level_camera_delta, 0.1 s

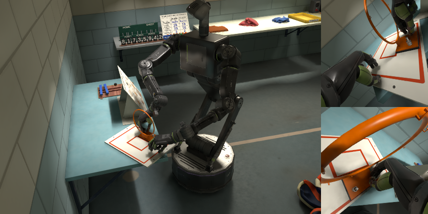R -149 974 1388, 0 100 -1, -99 0 12, 12, tips 15 33 125, 24 60 125, 6 59 125, -10 43 56, -22 42 51. L -83 985 1200, -41 91 4, 91 41 -9, 29, tips 15 -25 125, 24 -69 125, 6 -70 125, -10 -40 66, -22 -39 59. Base. Camera 1724, -3 51 86, 100 6 0

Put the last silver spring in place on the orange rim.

R500500499500500500502t500499500i500500500m500502500r500499503l501498502 L503509501500500499514t499514501i500500500m500500500r500500500l500500500 B500500500
